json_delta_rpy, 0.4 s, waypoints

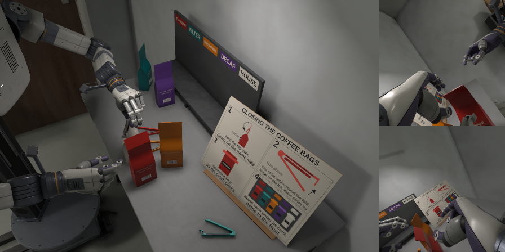R 510 -255 248, 43 83 -35, 90 -39 20, 22, tips 15 21 125, 15 72 125, 6 43 74, -10 40 66, -22 39 59. L 541 -82 232, 41 -55 -73, -48 56 -68, 48, tips 15 -14 125, 24 -78 126, 7 -76 125, -10 -41 60, -22 -40 54. Base. Camera 745 -743 891, -2 71 -71, 100 4 1

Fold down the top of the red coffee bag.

{"right": {"position": {"x": 11.3, "y": 47.7, "z": -4.0}, "rotation": {"roll": 22.4, "pitch": -3.2, "yaw": -23.2}, "thumb": {"thumb_x": 0.1, "thumb_y": -0.1, "thumb_z": 0.0}, "index": {"index_x": -0.2, "index_y": 0.5, "index_z": -0.4}, "middle": {"middle_x": 0.0, "middle_y": 0.0, "middle_z": 0.1}, "ring": {"ring_x": 0.0, "ring_y": 0.0, "ring_z": 0.1}, "little": {"little_x": 0.1, "little_y": 0.0, "little_z": 0.1}}, "left": {"position": {"x": 4.0, "y": 95.6, "z": -26.8}, "rotation": {"roll": 20.6, "pitch": 8.9, "yaw": -0.4}, "grip": 0.64, "thumb": {"thumb_x": 0.0, "thumb_y": 4.7, "thumb_z": -0.4}, "index": {"index_x": 0.4, "index_y": -7.3, "index_z": -0.4}, "middle": {"middle_x": -0.8, "middle_y": -9.1, "middle_z": 0.0}, "ring": {"ring_x": 0.0, "ring_y": 0.8, "ring_z": 4.3}, "little": {"little_x": 0.2, "little_y": 0.6, "little_z": 4.0}}, "base": {"forward": -0.1, "left": -0.2, "turn_left": 0.0}}
